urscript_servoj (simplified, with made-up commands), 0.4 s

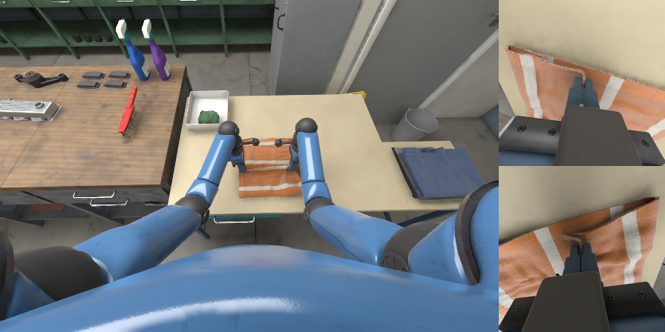R joints 3 19 79 4 -110 90, 507 -224 831, -21 8 -97, -98 3 21, 6. L joints -20 26 68 15 -101 112, 513 -1 831, -21 -20 -96, 98 -2 -21, 4. Torso joints 708. Base. Camera 95 -4 1616, 48 -3 -88, -6 -100 0
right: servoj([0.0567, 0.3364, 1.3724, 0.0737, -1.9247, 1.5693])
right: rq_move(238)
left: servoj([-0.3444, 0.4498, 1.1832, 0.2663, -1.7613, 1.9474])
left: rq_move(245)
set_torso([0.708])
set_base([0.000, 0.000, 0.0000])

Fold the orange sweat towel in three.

right: servoj([0.0587, 0.3566, 1.3495, 0.0733, -1.9218, 1.5669])
right: rq_move(145)
left: servoj([-0.3361, 0.4693, 1.1602, 0.2666, -1.7621, 1.9391])
left: rq_move(174)
